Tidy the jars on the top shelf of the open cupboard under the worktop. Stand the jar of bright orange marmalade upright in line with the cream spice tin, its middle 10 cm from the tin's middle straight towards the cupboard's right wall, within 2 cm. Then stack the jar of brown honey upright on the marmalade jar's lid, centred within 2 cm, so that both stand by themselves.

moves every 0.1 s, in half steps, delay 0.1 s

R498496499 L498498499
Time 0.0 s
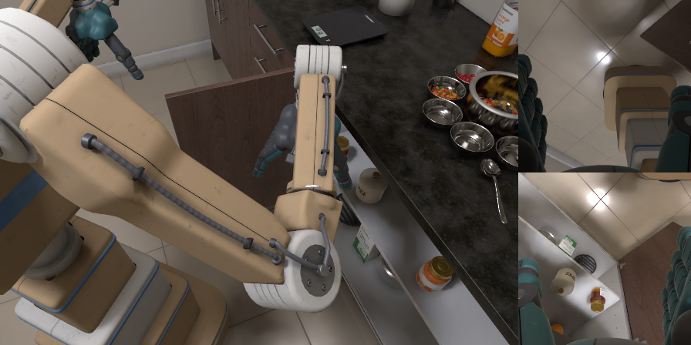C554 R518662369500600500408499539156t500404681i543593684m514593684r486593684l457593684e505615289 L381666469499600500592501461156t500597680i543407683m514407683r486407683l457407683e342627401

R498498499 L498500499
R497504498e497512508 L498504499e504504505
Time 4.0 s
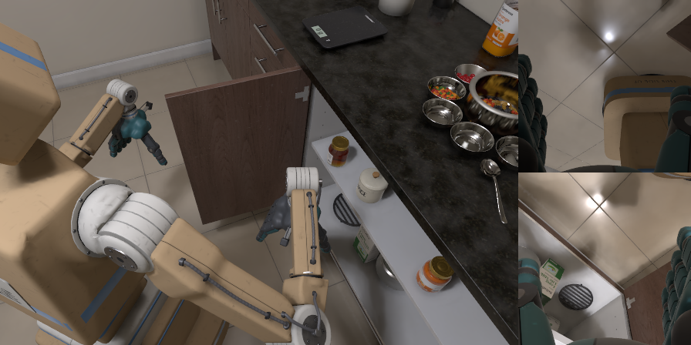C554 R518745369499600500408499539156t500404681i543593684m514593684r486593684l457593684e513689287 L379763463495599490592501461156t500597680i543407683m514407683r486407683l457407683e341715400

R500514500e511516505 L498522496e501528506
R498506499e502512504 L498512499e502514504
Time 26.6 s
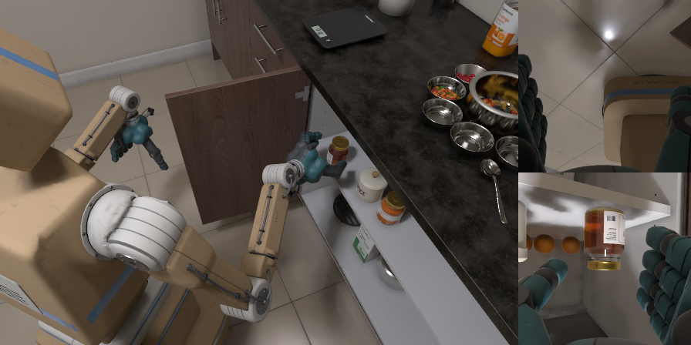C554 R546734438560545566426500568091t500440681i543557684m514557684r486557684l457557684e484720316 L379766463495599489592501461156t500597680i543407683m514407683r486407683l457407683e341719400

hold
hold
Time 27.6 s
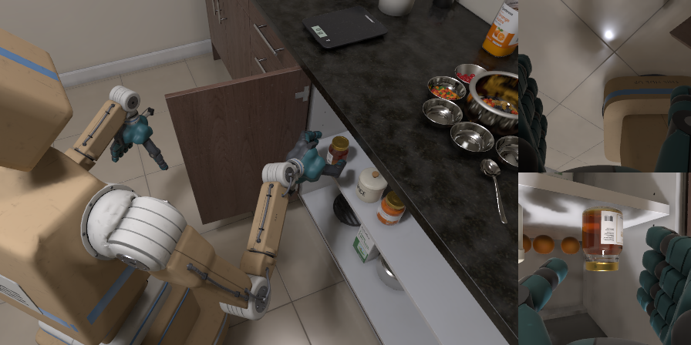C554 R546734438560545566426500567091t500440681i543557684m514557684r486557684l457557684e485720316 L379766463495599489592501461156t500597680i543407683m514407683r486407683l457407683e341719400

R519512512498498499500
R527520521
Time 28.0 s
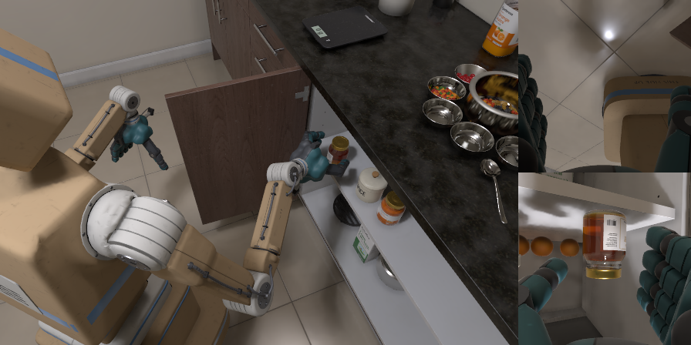C554 R551738442560546566426501567091t500440681i543557684m514557684r486557684l457557684e487718321 L379766463495599489592501461156t500597680i543407683m514407683r486407683l457407683e341719400

R525516527
R520510522
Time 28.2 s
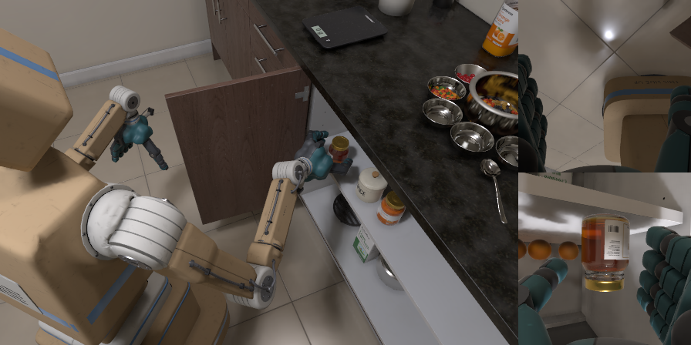C554 R555740445560545566426501567091t500440681i543557684m514557684r486557684l457557684e489717324 L379766463495599489592501461156t500597680i543407683m514407683r486407683l457407683e341719400

R512506515
R505500508
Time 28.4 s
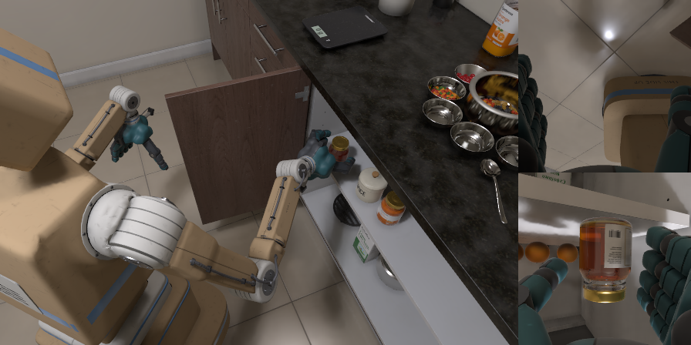C554 R557742448560545566426501567091t500440681i543557684m514557684r486557684l457557684e489717326 L379766463495599489592501461156t500597680i543407683m514407683r486407683l457407683e341719400

hold
hold
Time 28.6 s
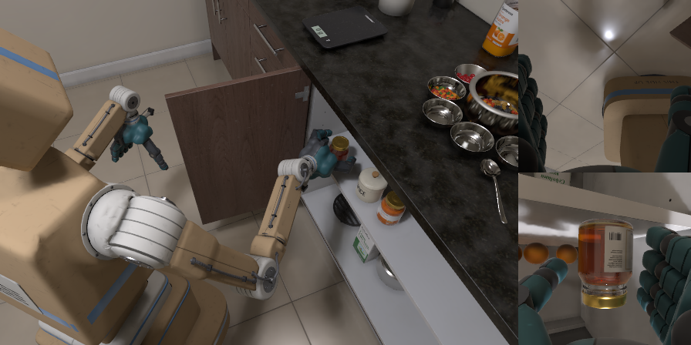C554 R557742448560545566426501567091t500440681i543557684m514557684r486557684l457557684e489717327 L379766463495599489592501461156t500597680i543407683m514407683r486407683l457407683e341719400

Rt500502500i500498500m500498500r500498500l500498500
Rt500504500i500496500m500496500r500496500l500496500
Ri500496500m500496500r500496500l500496500
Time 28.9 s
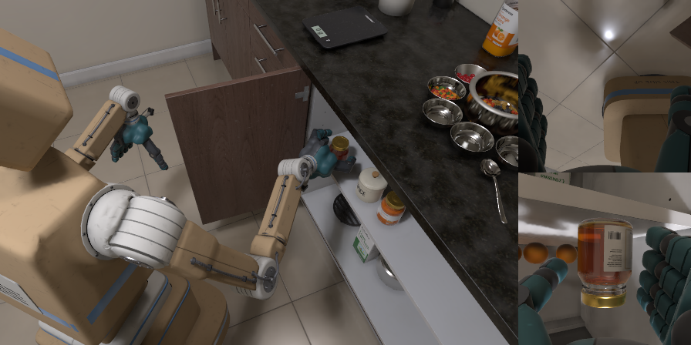C554 R557742448560545566426501567089t500441681i543556684m514556684r486556684l457556684e489717327 L379766463495599489592501461156t500597680i543407683m514407683r486407683l457407683e341719400

Rt500504500i500495500m500495500r500495500l500495500
Rt500504500i500495500m500495500r500495500l500495500
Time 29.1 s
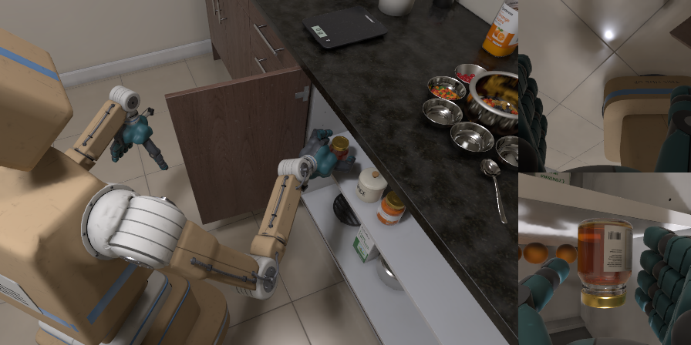C554 R557742448560546566426501567084t500443681i543553684m514553684r486553684l457553684e489717327 L379766463495599489592501461156t500597680i543407683m514407683r486407683l457407683e341719400

Rt500504500i500495500m500495500r500495500l500495500
Rt500504500i500495500m500495500r500495500l500495500
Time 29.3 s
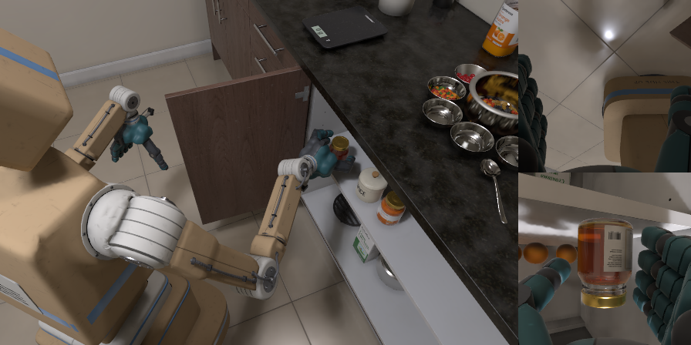C554 R557742448560546566426501567079t500445681i543550684m514550684r486550684l457550684e489717327 L379766463495599489592501461156t500597680i543407683m514407683r486407683l457407683e341719400

Rt500504500i500495500m500495500r500495500l500495500
Rt500504500i500495500m500495500r500495500l500495500
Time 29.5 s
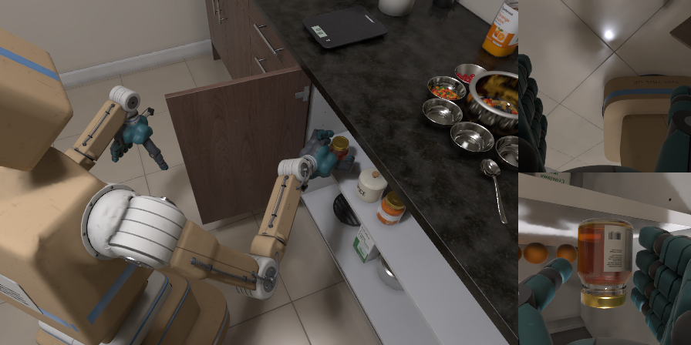C554 R557742448560546566426501567075t500447681i543547684m514547684r486547684l457547684e489717327 L379766463495599489592501461156t500597680i543407683m514407683r486407683l457407683e341719400

Rt500505500i500495500m500495500r500495500l500495500
Ri500495500m500495500r500495500l500495500
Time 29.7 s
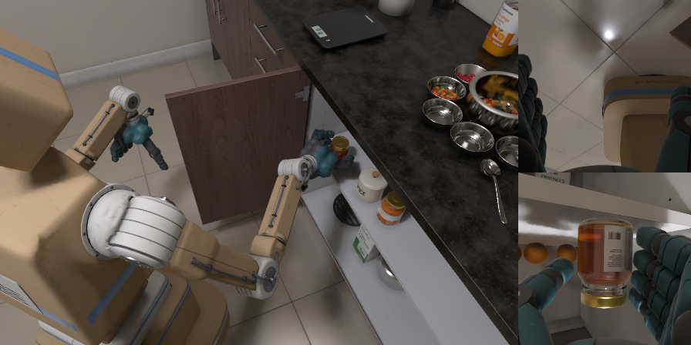C554 R557742448560546566426501567070t500449681i543545684m514545684r486545684l457545684e489717327 L379766463495599489592501461156t500597680i543407683m514407683r486407683l457407683e341719400

Rt500505500i500495500m500495500r500495500l500495500
Rt500505500i500494500m500494500r500499500l500494500
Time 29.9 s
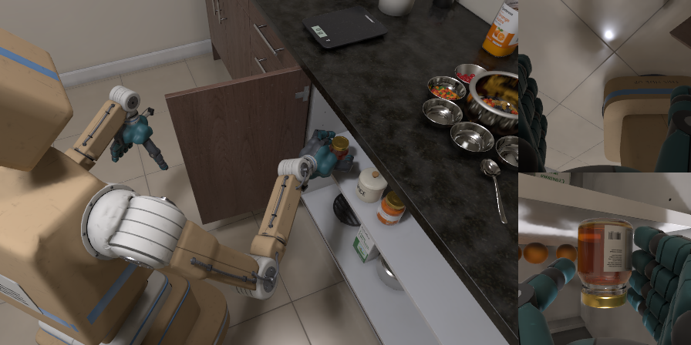C554 R557742448560545566426501567065t500451681i543542684m514542684r486542684l457542684e489717327 L379766463495599489592501461156t500597680i543407683m514407683r486407683l457407683e341719400

Rt500505500i500494500m500494500l500494500
Rt500500499i500494499m500499499l500494499
Ri500494499l500494499
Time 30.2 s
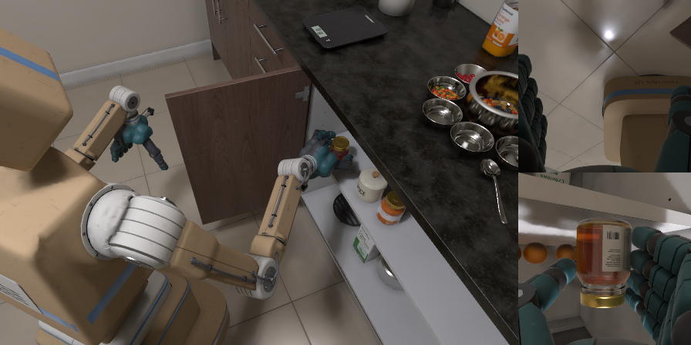C554 R557742448560545566426501567062t500452681i543540684m514540684r486540684l457540684e489717327 L379766463495599489592501461156t500597680i543407683m514407683r486407683l457407683e341719400

hold
hold
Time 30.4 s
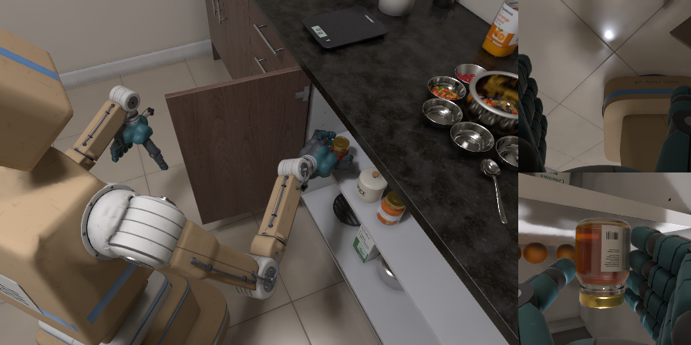C554 R557742448560546566426501567063t500451680i543539684m514539684r486539684l457539684e489717327 L379766463495599489592501461156t500597680i543407683m514407683r486407683l457407683e341719400

Rm500501500r500503500
Rt500501500i500495500l500495500
hold
Ri500499500m500499500r500499500l500499500
Rt500507499i500497499m500497499r500497499l500497499
Rt500513498i500494499m500494499r500494499l500494499
R499492497t500518497i500493498m500493498r500493498l500493498
R498478499i500493499m500493499r500493499l500493499
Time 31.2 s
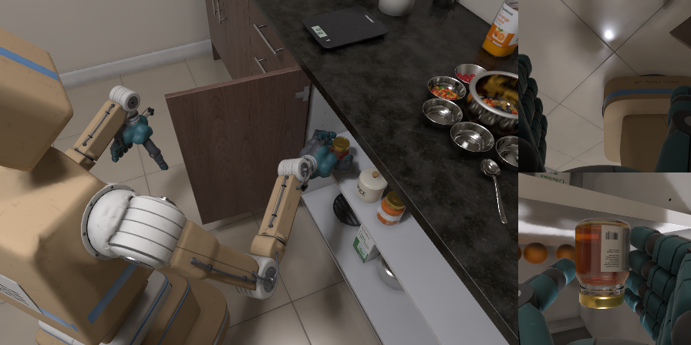C554 R557742448560546566426500567060t500453680i543538683m514538683r486538683l457538683e490717326 L379767463495599489592501461156t500597680i543407683m514407683r486407683l457407683e341719400

R498462499i500492499m500492499r500492499l500492499
R497454501
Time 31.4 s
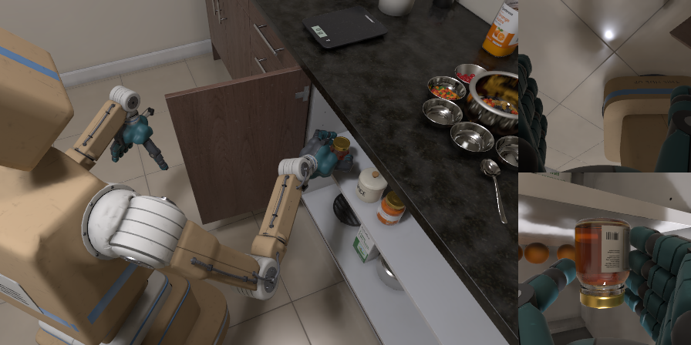C554 R558740448560546566426501567059t500453680i543538683m514538683r486538683l457538683e491716326 L379767463495599489592501461156t500597680i543407683m514407683r486407683l457407683e341719400

R497460501
R497474501
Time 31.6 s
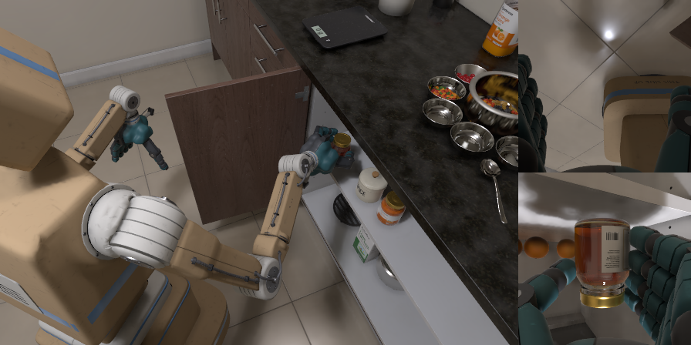C554 R557736448560546566426500567059t500453680i543538684m514538684r486538684l457538684e492715326 L379766463495599489592501461156t500597680i543407683m514407683r486407683l457407683e341719400

hold
hold
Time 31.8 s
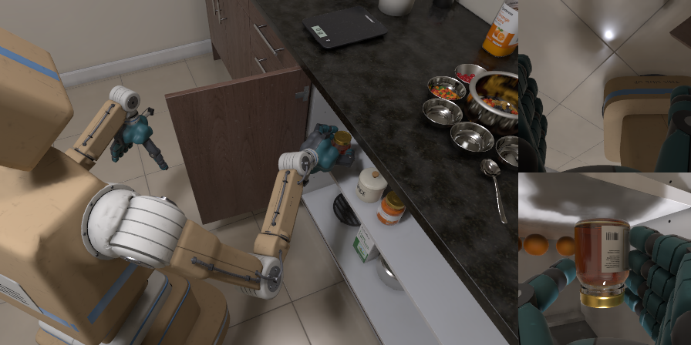C554 R557735448560546566426501567059t500453680i543538684m514538684r486538684l457538684e492715326 L379766463495599489592501461156t500597680i543407683m514407683r486407683l457407683e341719400

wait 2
R496492500
hold
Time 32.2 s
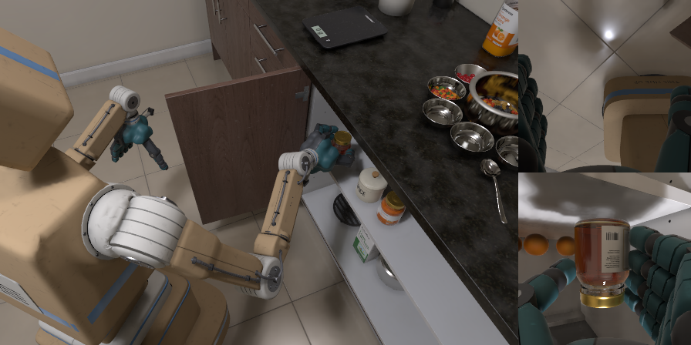C554 R557735448560546566426500567059t500453680i543538684m514538684r486538684l457538684e492715326 L379766463495599489592501461156t500597680i543407683m514407683r486407683l457407683e341719400

hold
R498492499
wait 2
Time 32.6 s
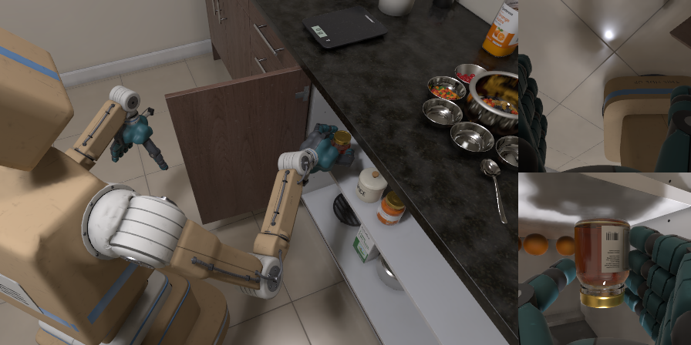C554 R557735448560546566426500567059t500453680i543538684m514538684r486538684l457538684e492715326 L379766463495599489592501461156t500597680i543407683m514407683r486407683l457407683e341719400

R500482486500502500500
R499468471500504500500
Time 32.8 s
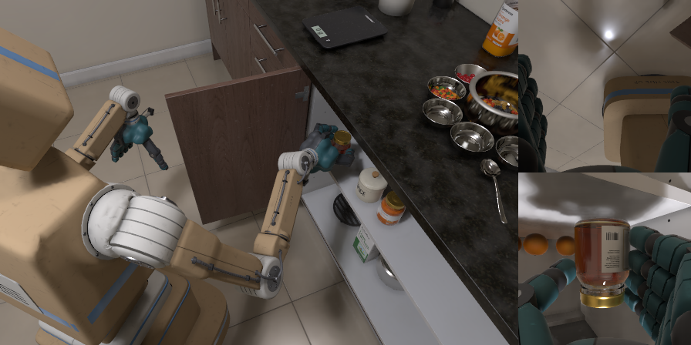C554 R557734447560546566426500567059t500453680i543538684m514538684r486538684l457538684e492715326 L379767463495599489592501461156t500597680i543407683m514407683r486407683l457407683e341719400

R502452454501504498500
R504442441501506498500
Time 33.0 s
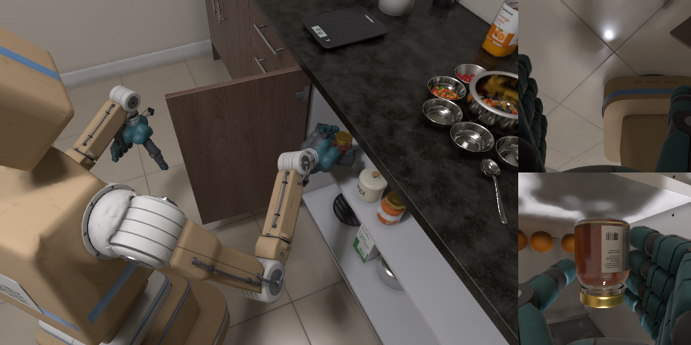C554 R558729443561546565427500568059t500453680i543538684m514538684r486538684l457538684e494714321 L379767463495599489592500461156t500597680i543407683m514407683r486407683l457407683e341719400

R507436431500508500500
R513432426500510500500
